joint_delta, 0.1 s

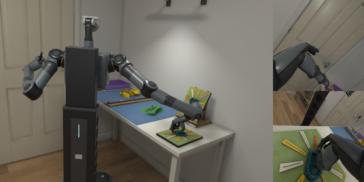R joints -47 46 49 42 -95 106 18, -62 -641 18, -1 1 -100, 32 95 0, 0, tips 17 33 107, 25 54 109, 6 45 63, -14 43 57. L joints -51 16 46 141 -95 22 -133, 365 422 381, 91 -40 -12, -41 -90 -11, 96, tips 17 13 122, 29 -106 123, 6 -107 125, -18 -107 121. Torso joints 681. Camera -1472 -352 683, 96 0 -27, 3 -100 8

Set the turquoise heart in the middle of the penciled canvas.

R500500500499500499499500t500499500i500501500m500500500r500500500 L500500500501500500501500
